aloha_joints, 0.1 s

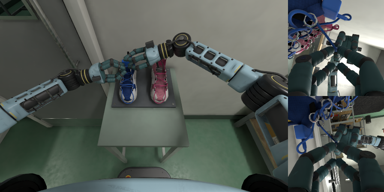R joints 72 28 -75 76 -45 50 28, 557 65 1023, -2 94 -34, -99 3 14, 0, tips 19 -7 131, 19 9 131, -19 6 132, -19 -6 132. L joints 46 57 -63 94 -9 43 -89, 535 95 1003, 26 -96 4, 31 12 94, 4, tips 19 9 131, 19 -10 131, -19 -8 132, -19 10 131. Torso joints 683. Base. Head 0 55. Camera 142 1 1372, 56 0 -83, 0 -100 0
[0.802, 0.991, -1.106, 1.643, -0.154, 0.748, -1.551, 0.03, 0.019, 0.009, 0.131, 0.019, -0.010, 0.131, -0.019, -0.008, 0.132, -0.019, 0.010, 0.131, 1.260, 0.491, -1.313, 1.327, -0.784, 0.867, 0.495, 0.00, 0.019, -0.007, 0.131, 0.019, 0.009, 0.131, -0.019, 0.006, 0.132, -0.019, -0.006, 0.132, 0.683, 0.000, 0.000, 0.000, 0.001, 0.959]

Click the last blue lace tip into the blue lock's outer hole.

[0.803, 0.992, -1.106, 1.643, -0.154, 0.747, -1.550, 0.00, 0.019, 0.008, 0.131, 0.019, -0.010, 0.130, -0.019, -0.002, 0.132, -0.019, 0.005, 0.131, 1.260, 0.491, -1.313, 1.327, -0.784, 0.867, 0.495, 0.00, 0.019, -0.004, 0.130, 0.019, 0.004, 0.129, -0.019, -0.002, 0.129, -0.019, 0.002, 0.129, 0.683, 0.000, 0.000, 0.000, 0.001, 0.959]
